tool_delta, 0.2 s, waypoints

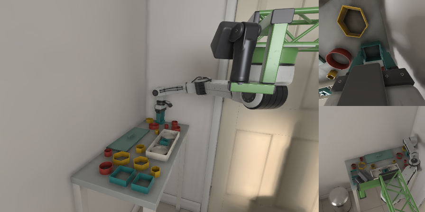R 22 404 1142, 0 100 0, 50 0 87, 55. Camera 434, 1 25 97, 100 -4 0

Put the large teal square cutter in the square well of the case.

R500500500500500500498
